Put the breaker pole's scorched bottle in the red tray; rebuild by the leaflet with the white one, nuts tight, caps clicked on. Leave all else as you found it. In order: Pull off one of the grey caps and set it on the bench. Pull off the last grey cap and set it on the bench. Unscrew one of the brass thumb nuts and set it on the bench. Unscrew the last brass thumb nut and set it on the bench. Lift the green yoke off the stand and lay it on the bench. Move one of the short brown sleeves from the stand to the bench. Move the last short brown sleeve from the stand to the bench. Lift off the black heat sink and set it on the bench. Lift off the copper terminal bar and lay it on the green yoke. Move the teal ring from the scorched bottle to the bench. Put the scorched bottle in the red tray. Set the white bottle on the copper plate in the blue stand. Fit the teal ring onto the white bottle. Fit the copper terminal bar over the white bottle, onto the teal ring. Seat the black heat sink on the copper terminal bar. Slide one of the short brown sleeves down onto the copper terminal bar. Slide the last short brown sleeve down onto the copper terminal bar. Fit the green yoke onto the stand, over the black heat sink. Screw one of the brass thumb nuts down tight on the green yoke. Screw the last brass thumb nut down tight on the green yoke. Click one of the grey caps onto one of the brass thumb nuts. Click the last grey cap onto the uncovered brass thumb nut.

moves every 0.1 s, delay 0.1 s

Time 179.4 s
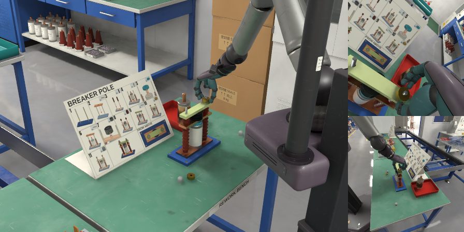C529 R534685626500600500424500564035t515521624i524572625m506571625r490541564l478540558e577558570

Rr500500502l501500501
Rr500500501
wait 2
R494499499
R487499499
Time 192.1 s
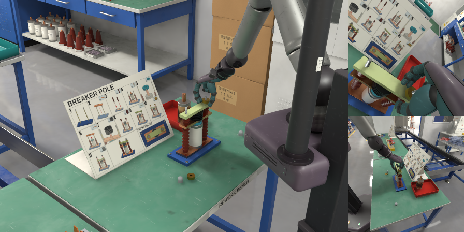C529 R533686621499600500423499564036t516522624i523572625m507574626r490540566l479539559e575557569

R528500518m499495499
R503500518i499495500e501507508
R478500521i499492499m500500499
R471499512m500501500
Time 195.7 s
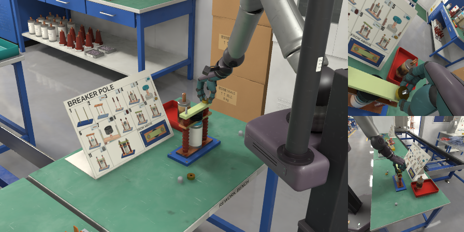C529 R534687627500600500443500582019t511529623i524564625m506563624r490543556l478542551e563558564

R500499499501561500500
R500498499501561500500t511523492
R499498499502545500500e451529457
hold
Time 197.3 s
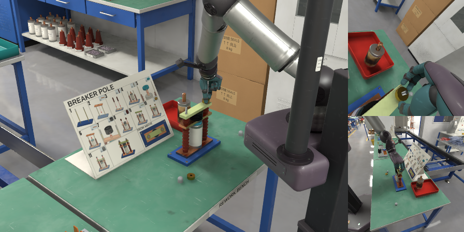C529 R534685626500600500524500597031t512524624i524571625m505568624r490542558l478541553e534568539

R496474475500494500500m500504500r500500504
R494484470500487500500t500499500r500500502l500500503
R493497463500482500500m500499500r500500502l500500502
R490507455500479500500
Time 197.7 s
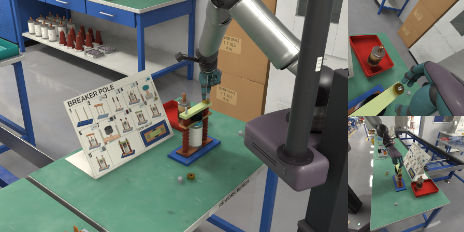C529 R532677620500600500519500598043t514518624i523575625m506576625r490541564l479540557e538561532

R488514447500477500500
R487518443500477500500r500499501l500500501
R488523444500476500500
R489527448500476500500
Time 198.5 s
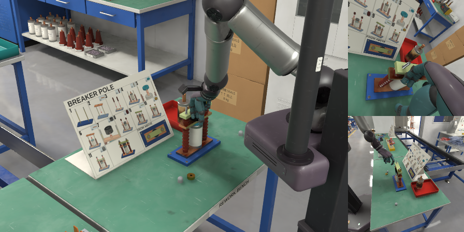C529 R524690588500600501468500595042t515518624i523575625m506576625r490540566l478540559e531566514

R493550467500476500500
R494553470500476500500e468561488
R495555472500477500500
R495556473500477501500
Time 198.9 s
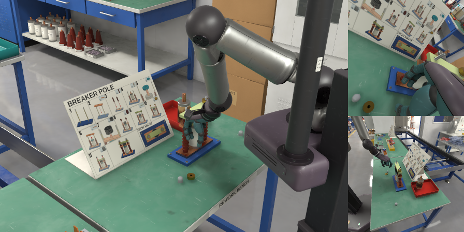C529 R521706577500600500444500583042t515518624i523575625m506576625r490540566l478540559e521581511

R496549477500480501500
R498539482500484501500
R499524489500490500500e494531496
R500512494
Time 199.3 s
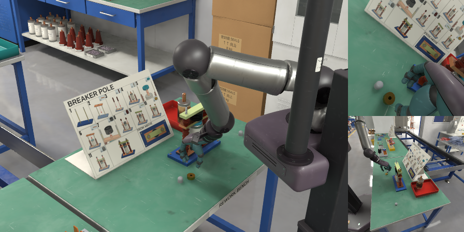C529 R519723569500600500427500568042t515518624i523575625m506576625r490540566l478540559e514601508

hold
hold
hold
R502507500
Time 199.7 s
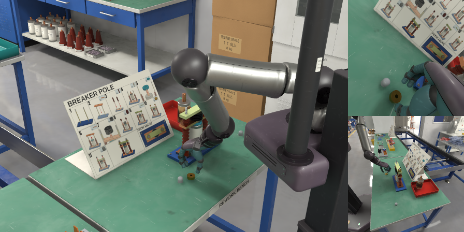C529 R519726568500600500424500565042t515518624i523575625m506576625r490540566l478540559e514605507

R502515500
R502521500
R501522500t500504500i500496500m500496500
R501517499
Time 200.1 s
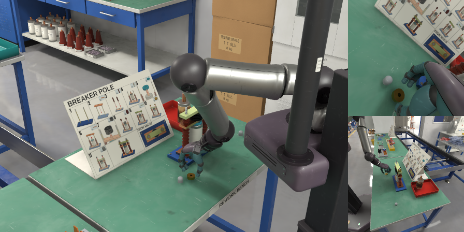C529 R519730568500600500424500565042t515518624i523575625m506575625r490540566l478540559e513609508

R501512499t500504500i500496500m500496500
Rt500504500i500496500m500496500
R501502500i500496500m500496500
Rt500504500i500496500m500496500
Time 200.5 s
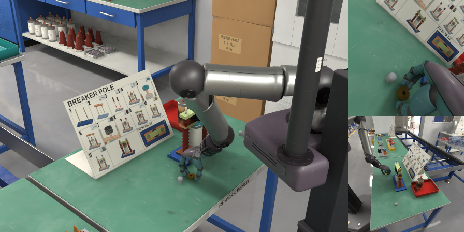C529 R519734568500600500424500565031t515523624i523570625m506570625r490540566l478540559e512613508

Rt500504500i500496500m500496500
Rt500504500i500496500m500496500
Rt500499500i500496500m500496500
Rt500503500i500499500m500499500
Rt501510498i500497499m500497499r500500498l501500499
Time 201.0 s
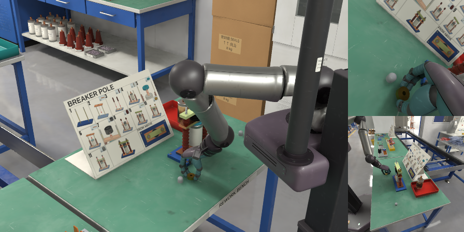C529 R519734568500600500424500565025t515526624i524565625m506565625r490540566l478540559e512613509

Rt502517495i499495498m500495497r500500497l501500497
Rt502518495i499493498m500493497r500500497
R501496500t501517495i499491498m500491497r500500497l501500497
R501488500r500500497e502492498
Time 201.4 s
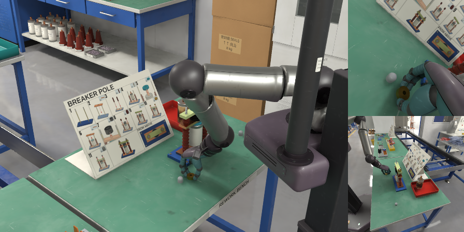C529 R519735568500600500424500565022t515529624i524565625m506566625r490540563l479540557e512613509

R501474503r500500497l500500498e503477499
R500458508r500500497l500500498e506460502
R499445514e511445510
R499438519r500501497l500501498e516436514
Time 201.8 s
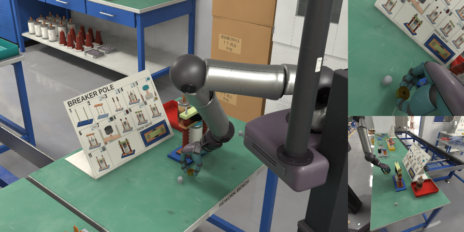C529 R519728569500600500424500565022t515528624i524565625m507565625r490540560l479540554e513607508

R499435522e522431516
R499434523e528430516
R499434525r499501499l500501499e534430517
R498435527e540432519
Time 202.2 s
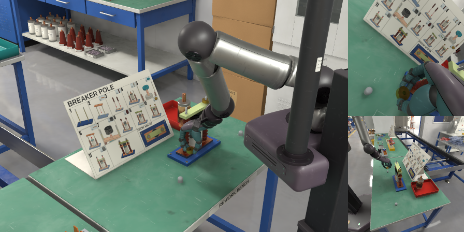C529 R518705576500600500424500565022t515528624i524565625m507565625r490541557l479541552e522580514

R497438532e543437522
R496442538499500500500r500502499e544445526
R496447544
R496454549500500500500
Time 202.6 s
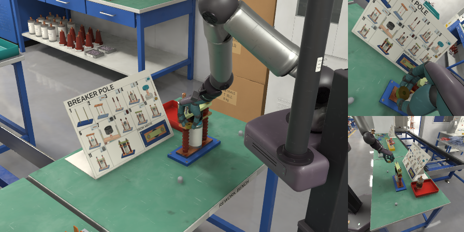C529 R517688585500600500424500565022t515528624i524565625m507565625r490542556l478542552e532565520

R496463547
R497474539
R498485525
R500493513
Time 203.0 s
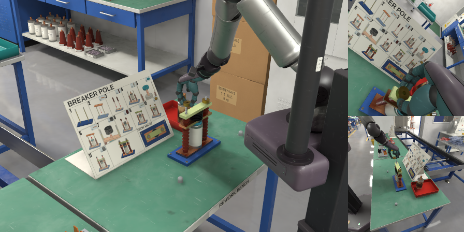C529 R515675600500600500424500565022t515528624i524565625m507565625r490543556l478542551e543556529

hold
hold
hold
R501506499e492507500
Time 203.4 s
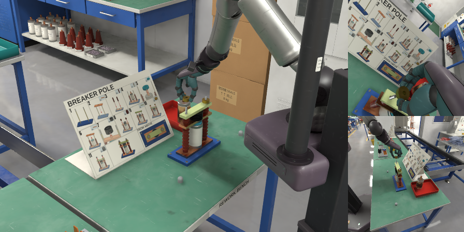C529 R515674604500600500424500565022t515528624i524565625m507565625r490543556l478542551e544555531

R501514499e487513502
R501518499
R501517499
R502515499
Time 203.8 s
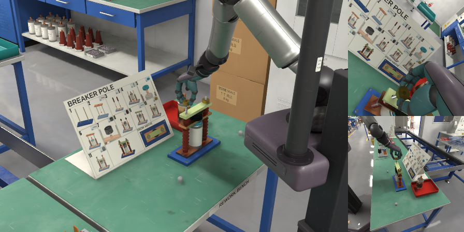C529 R514678604500600500424500565022t515528624i524565625m507565625r490543556l478542551e540559532

R502514499
R502514499
R501513500t501512497i499494498m499493497
R501510500t500504499i500498499m500498499
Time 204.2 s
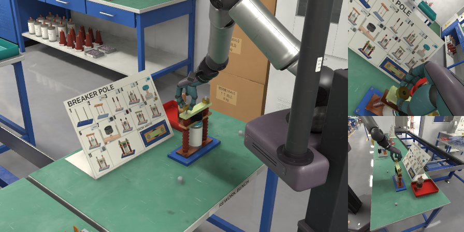C529 R515683603500600500424500565022t515528624i524565625m507565625r490543556l478542551e537562533

R501507500t500499500i500501500m500501500
Rt500497500i500503500m500503500
Rt500496500i500505500m500505500
Rt500495500i500506500m500506500r500498504l500499502
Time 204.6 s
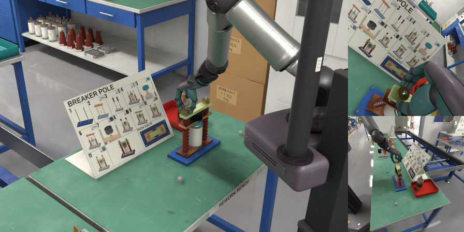C529 R514685604500600500424500565027t515525624i524567625m506567625r490543556l478542551e535565534

Rt500497500m500504500r500499504l501498505
Rr500498507l500499504
hold
R498499499i499500500r500501503l500500502
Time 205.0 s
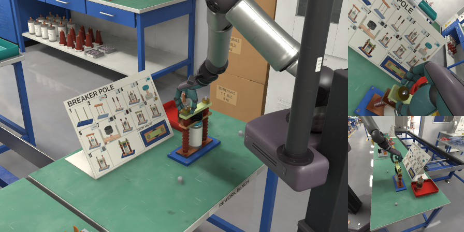C529 R514685604500600500424500565035t515522624i524572625m506572625r490541562l478540556e535565534

R491499499r500500502
R483499499r500500502
R478499499l500500502e496503496
R488499490r500500501e496501490
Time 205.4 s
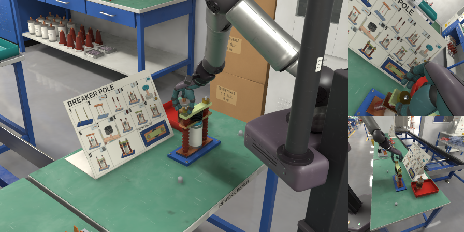C529 R511685603500600500424500565039t514519624i523572625m506572625r490541565l478540557e535565533

R508499473t501505500e498496479
R522499472t501506500l501499501
R522499487t500502500
R517499510
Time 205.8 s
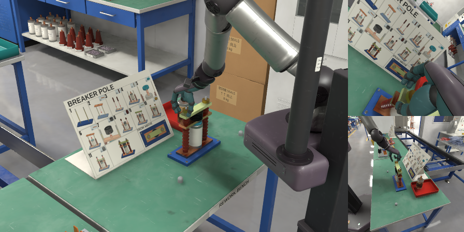C529 R512685597500600500424500565035t515523625i523572625m506572625r490541566l478539559e534564529

R519500526t500499500m500499500
R526500529
R532500522m499495499
R517500518m499495499e500505514
